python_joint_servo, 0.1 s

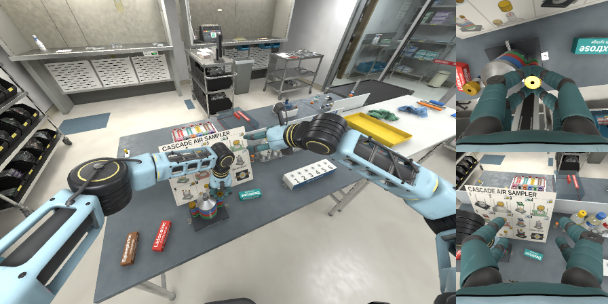R joints 55 62 -46 128 54 -63 126, 542 -160 381, 74 35 -57, 42 -91 0, 83, tips 19 -50 131, 19 49 131, -19 49 131, -19 -49 131. L joints 82 4 -103 66 88 -78 159, 497 -10 130, -2 6 -100, 9 -99 -7, 0, tips 19 6 130, 19 -6 130, -19 -6 130, -19 8 130. Torso joints 841. Base. Camera 137 -10 698, 73 -7 -68, -10 -100 0
right.servo_j([0.964, 1.074, -0.807, 2.230, 0.934, -1.101, 2.206])
right.gripper.move(0.083)
right.move_thumb(0.019, -0.050, 0.131)
right.move_index(0.019, 0.049, 0.131)
right.move_middle(-0.019, 0.049, 0.131)
right.move_ring(-0.019, -0.049, 0.131)
left.servo_j([1.434, 0.062, -1.806, 1.148, 1.530, -1.357, 2.768])
left.gripper.move(0.000)
left.move_thumb(0.019, 0.006, 0.130)
left.move_index(0.019, -0.006, 0.130)
left.move_middle(-0.019, -0.006, 0.130)
left.move_ring(-0.019, 0.008, 0.130)
torso.move(0.841)
base.move(0.000, 0.000, 0.000)

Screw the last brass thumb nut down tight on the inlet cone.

right.servo_j([0.965, 1.073, -0.808, 2.229, 0.934, -1.102, 2.206])
right.gripper.move(0.082)
right.move_thumb(0.019, -0.049, 0.131)
left.servo_j([1.434, 0.060, -1.806, 1.142, 1.529, -1.358, 2.747])
left.move_thumb(0.019, -0.001, 0.128)
left.move_index(0.019, 0.004, 0.126)
left.move_middle(-0.019, 0.004, 0.125)
left.move_ring(-0.019, -0.004, 0.125)
